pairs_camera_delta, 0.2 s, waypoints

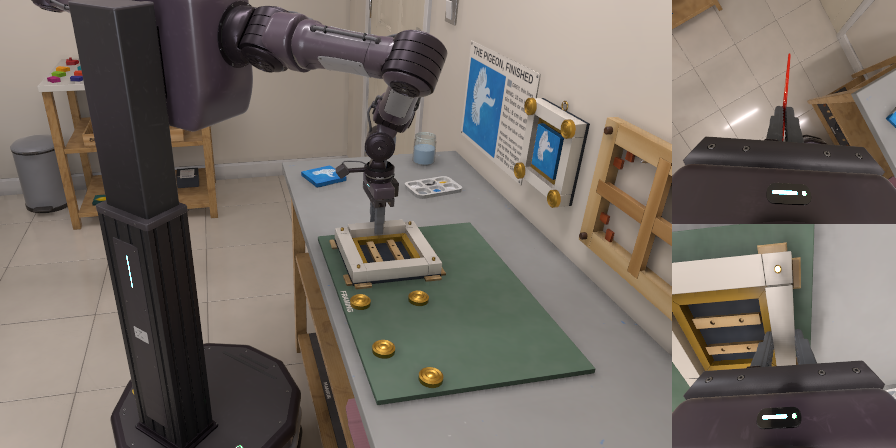R 98 2 1414, -1 88 47, -20 -47 86, 29. L -414 -386 1827, 16 62 77, 92 20 -34, 3. Base. Camera 725, 1 -88 -47

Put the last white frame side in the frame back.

R: position x=-1 y=+7 z=+3 rotation rx=+0.0 ry=-0.1 rz=+0.0 grip=-29 | L: position x=+0 y=+0 z=+0 grip=-3 | base forward=+0 left=+0 turn_left=+0.0
